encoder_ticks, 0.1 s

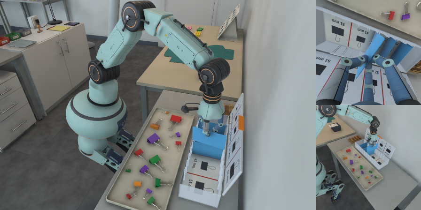R joints 29 24 81 9 62 -106, 488 -256 153, 6 1 -100, 27 96 3, 0, tips 0 -8 145, 5 4 146, -5 4 145. Torso joints 161. Base. Camera 443 -885 714, -19 79 -59, 97 23 0
2378,2326,2965,2146,2759,836,0,0,-8,145,5,4,146,-5,4,145,161,0,0,2048

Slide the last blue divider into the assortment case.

2435,2370,2898,2163,2786,680,45,0,23,123,-31,-18,107,30,-17,108,161,0,0,2048
